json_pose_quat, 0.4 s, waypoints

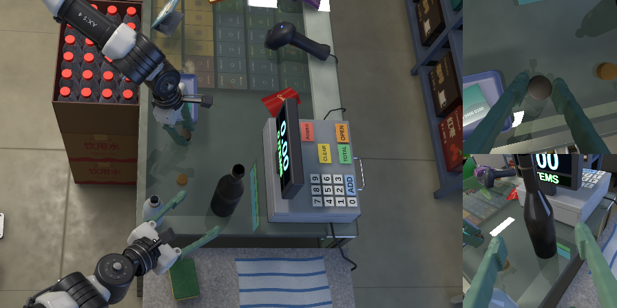R 779 -189 1133, 68 62 -39, 68 -74 0, 92. L 764 71 1001, 30 -11 -95, -37 -93 0, 30. Camera 663 -552 2309, 15 39 -91, 99 -3 15
{"right": {"position": [0.779, -0.189, 1.133], "rotation": [0.202, -0.776, -0.302, -0.516], "gripper": 0.092}, "left": {"position": [0.764, 0.071, 1.001], "rotation": [0.028, 0.969, -0.185, 0.159], "gripper": 0.030}}

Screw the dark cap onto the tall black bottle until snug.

{"right": {"position": [0.813, -0.156, 1.087], "rotation": [0.244, -0.693, -0.270, -0.623]}, "left": {"position": [0.705, 0.067, 1.127], "rotation": [0.047, 0.953, -0.200, 0.224], "gripper": 0.000}}
